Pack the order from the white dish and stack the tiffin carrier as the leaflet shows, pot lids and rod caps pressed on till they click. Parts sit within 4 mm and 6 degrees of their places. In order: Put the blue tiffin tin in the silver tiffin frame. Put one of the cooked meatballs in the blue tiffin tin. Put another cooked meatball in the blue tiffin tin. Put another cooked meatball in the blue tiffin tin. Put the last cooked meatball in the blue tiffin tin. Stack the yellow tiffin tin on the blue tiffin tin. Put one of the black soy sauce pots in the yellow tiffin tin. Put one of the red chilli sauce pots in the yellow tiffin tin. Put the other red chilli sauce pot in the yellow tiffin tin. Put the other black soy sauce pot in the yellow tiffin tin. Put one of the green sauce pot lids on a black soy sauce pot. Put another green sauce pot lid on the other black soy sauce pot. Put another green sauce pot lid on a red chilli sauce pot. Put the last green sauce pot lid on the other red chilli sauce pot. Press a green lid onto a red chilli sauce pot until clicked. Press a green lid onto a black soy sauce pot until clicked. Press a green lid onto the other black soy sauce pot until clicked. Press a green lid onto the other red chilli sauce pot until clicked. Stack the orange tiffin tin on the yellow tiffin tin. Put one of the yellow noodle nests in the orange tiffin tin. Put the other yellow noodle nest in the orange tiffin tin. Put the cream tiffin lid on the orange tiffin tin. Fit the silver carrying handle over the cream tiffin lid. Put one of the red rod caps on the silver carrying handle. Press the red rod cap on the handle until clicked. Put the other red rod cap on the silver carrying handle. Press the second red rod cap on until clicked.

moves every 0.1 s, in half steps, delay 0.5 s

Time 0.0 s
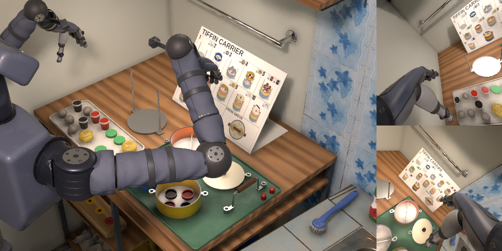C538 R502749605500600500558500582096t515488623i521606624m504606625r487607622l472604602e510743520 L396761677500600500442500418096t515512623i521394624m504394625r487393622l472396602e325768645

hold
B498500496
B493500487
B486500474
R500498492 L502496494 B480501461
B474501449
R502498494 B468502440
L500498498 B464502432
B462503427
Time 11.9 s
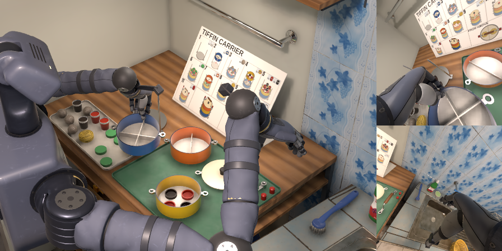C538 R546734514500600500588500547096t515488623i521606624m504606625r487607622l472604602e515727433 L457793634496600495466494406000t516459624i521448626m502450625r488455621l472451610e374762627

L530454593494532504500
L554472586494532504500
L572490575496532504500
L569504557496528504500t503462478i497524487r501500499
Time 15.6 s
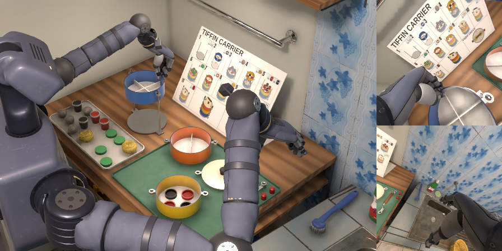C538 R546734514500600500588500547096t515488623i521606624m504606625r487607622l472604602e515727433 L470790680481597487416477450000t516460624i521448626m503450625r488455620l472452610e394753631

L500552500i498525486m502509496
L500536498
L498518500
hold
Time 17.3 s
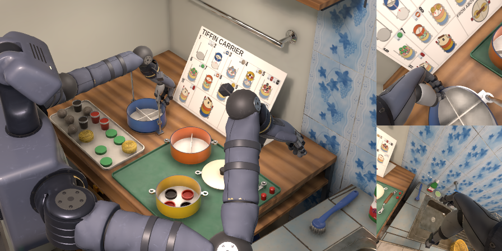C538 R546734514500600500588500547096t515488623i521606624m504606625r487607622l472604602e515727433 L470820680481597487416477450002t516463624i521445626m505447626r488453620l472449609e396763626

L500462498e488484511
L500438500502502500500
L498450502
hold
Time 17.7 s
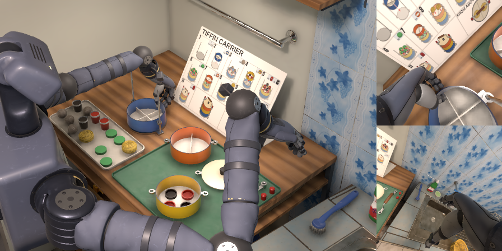C538 R546734514500600500588500547096t515488623i521606624m504606625r487607622l472604602e515727433 L470820680481597487416477450014t515468624i521438626m504438626r487440621l472437610e396763626

hold
hold
hold
L500498498
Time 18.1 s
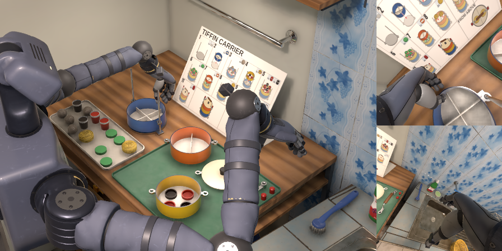C538 R546734514500600500588500547096t515488623i521606624m504606625r487607622l472604602e515727433 L470813680481597488416478451014t515468624i521438626m504438626r487438621l472436609e394760628

Lt500505501i500494501m500503497r500501500
Lt499518503i498479503m501514485r501511492l502505498
Lt500533501i496466500m502520466r502522474l506520487
Lt501536498i495466496m502513459r502520458l508526470
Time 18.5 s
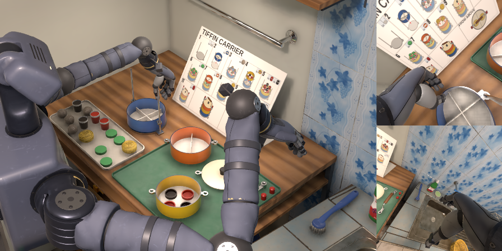C538 R546734514500600500588500547096t515488623i521606624m504606625r487607622l472604602e515727433 L470810680481597488416478451014t515468624i521438626m504438626r487438621l472435609e394760629

Lt501526496i496478495m501503471r501509461l505517460
Lm500499487r500501477l501504470
L500500500m500500495r500499491l499498485
Lm500499496l500500495
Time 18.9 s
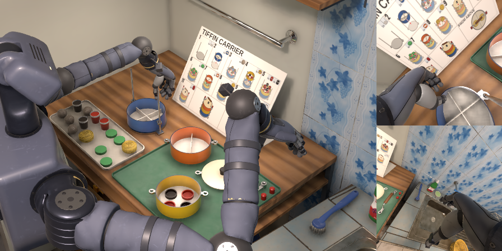C538 R546734513500600500588500547096t515488623i521606624m504606625r487607622l472604602e515727433 L470810680481597488416478451023t515475626i521429628m505445620r488442619l473437609e394760629

Lr501500498l501501497
Lr500500498l500500498
L500480500500502498500t500487502i500514502r500499497l500499498
L500446500500504496500t500484502i500518502r500499498
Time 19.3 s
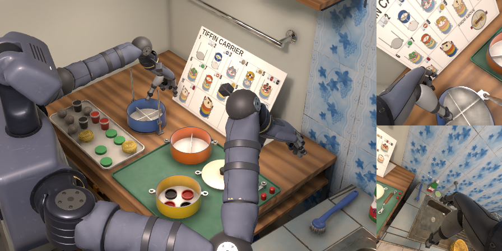C538 R546734514500600500588500547096t515488623i521606624m504606625r487607622l472604602e515727433 L470810680481597488416478451069t515511623i515395624m506457578r490461572l479462567e394760629

L498414500502506496500t500486501i500515501
L494398498502508494500t500491500i500511500
L484394499502508494500t500491499i500511500
L466400500502508494500t500490500i500509500
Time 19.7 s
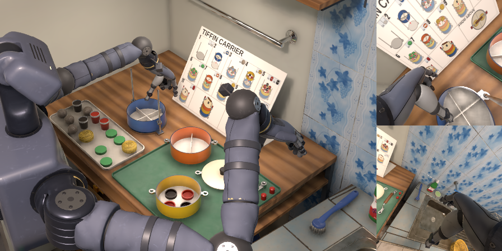C538 R546734514500600500588500547096t515488623i521606624m504606625r487607622l472604602e515727433 L470810680481597488416478451070t515511623i515395624m506456574r490461567l479461561e394760629

L442418501502508494500t500491500
L416442500502508494500t500497500i500505500
L398466499502508496500t501486498i502517497m500500498r500499498l500500498
L390486499502508496500t500501500i500501500m501500500r500499500l500500499e378454494
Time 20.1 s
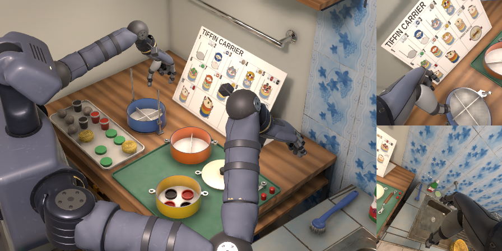C538 R546734514500600500588500547096t515488623i521606624m504606625r487607622l472604602e515727433 L469792680485598490413482455042t515493625i515416626m506456574r490460566l479461560e391755631

L394498499500508494500t499501500i499495500m500500501r500500501e373424488
L402500499500508494500l500500501e381382482
L408500496502508494500e403336475
L404500497502508496500i500499500e432326463
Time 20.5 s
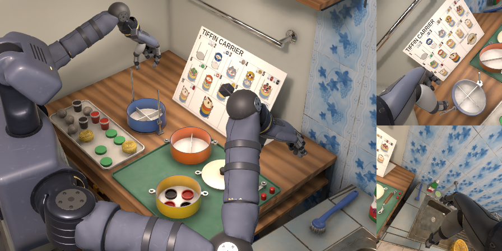C538 R546734514500600500588500547096t515488623i521606624m504606625r487607622l472604602e515727433 L456776680489599493409487460028t515484625i515425626m506456574r490460566l479461560e379749633

L392502501502506494500
L390514501502506494500
L396532503502506494500
L416560502500508494500
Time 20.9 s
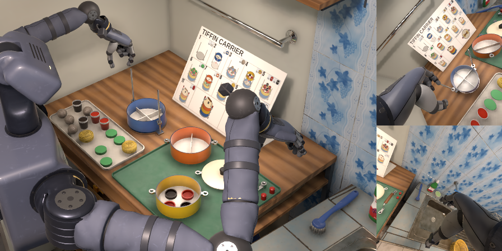C538 R546734514500600500588500547096t515488623i521606624m504606625r487607622l472604602e515727433 L434775680492600495407491466027t515483624i515425625m506456574r490460566l478461559e352733631

L438584501502508494500
L466600498502508494500
L486604499502508496500
L496604498502508496500
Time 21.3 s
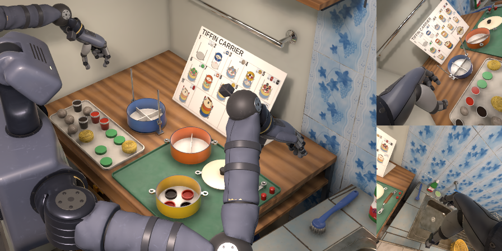C538 R546734513500600500588500547096t515488623i521606624m504606625r487607622l472604602e515727433 L412777679495600497405495471027t515483624i515424625m506456574r490460566l478461560e340704623

L498598498504508496500
L498582500504508496500
L498560500
L500530498
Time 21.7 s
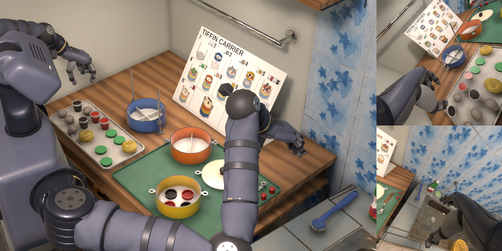C538 R546734514500600500588500547096t515488623i521606624m504606625r487607622l472604602e515727433 L401795679501600498403500476027t515483624i515424625m506456574r490460566l478461560e335709621

L500508498
L500500500
hold
L500504500
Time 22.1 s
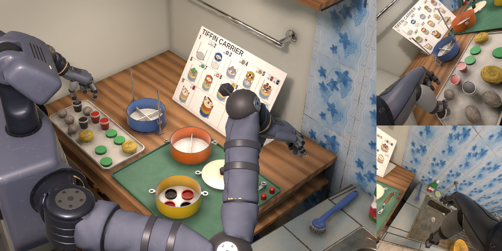C538 R546734514500600500588500547096t515488623i521606624m504606625r487607622l472604602e515727433 L401815680504600500402504481027t515483624i515424625m506456574r490460566l478461560e340719625

L500516500
L500530500500502500500
L502532502
L502524502
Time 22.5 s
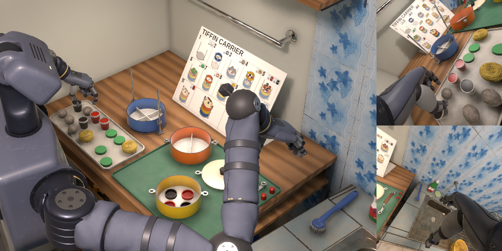C538 R546734513500600500588500547096t515488623i521606624m504606625r487607622l472604602e515727433 L401817679504600500402504482027t515483624i515424625m506456574r490460566l478461560e341721626

L500518500
L500516498e502514500
L500510500e500512498
Le500506498
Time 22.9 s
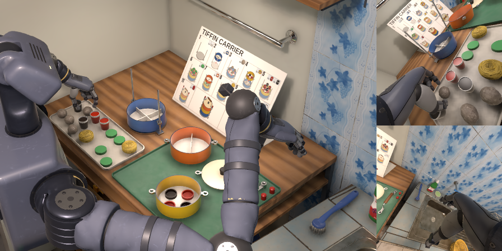C538 R546734513500600500588500547096t515488623i521606624m504606625r487607622l472604602e515727433 L401822679504600500402504482027t515483624i515424625m506456574r490460566l478461560e342723627

hold
hold
Lt500498500i500501500
Lt500495500i500504500
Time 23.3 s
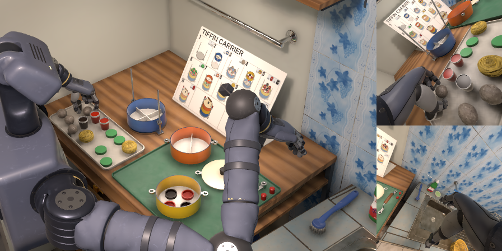C538 R546734513500600500588500547096t515488623i521606624m504606625r487607622l472604602e515727433 L401825680504600500402504482027t515483624i515424625m506456574r490460566l478461560e344727627

Lt500495500
Lt500495500i500504500
Lt500496500i500504500
Lt500496500i500504500
Lt500499500i500501500
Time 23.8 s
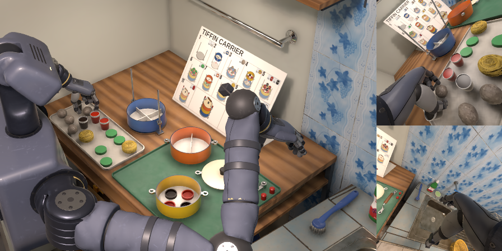C538 R546734514500600500588500547096t515488623i521606624m504606625r487607622l472604602e515728433 L401826680504600500402504482026t515482624i515425625m506456574r490460566l478461560e343728627

Lt500496499i500503499m500500499r500500499
Lt501492498i501508498m500500497r500500497l501500498
Lt501489498i501511498
L500498500t501490498m500500497r500500497l501500497
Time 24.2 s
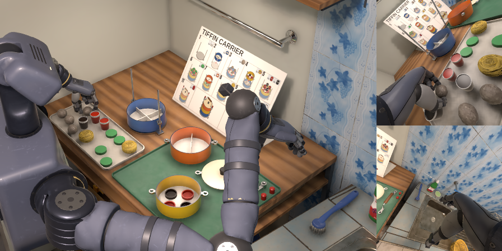C538 R546734514500600500588500547096t515488623i521606624m504606625r487607622l472604602e515728433 L401826680504600500402504482018t515476625i515429625m506456574r490460566l478461560e343728627

L500476500t501489498i501510498m500500497r500500497
L502442500i501511498m500500497r500500497l500500498
L524426491500506500500m500500497r500500497l500500498
L553428477500512500500m500500497r500500497l500500498
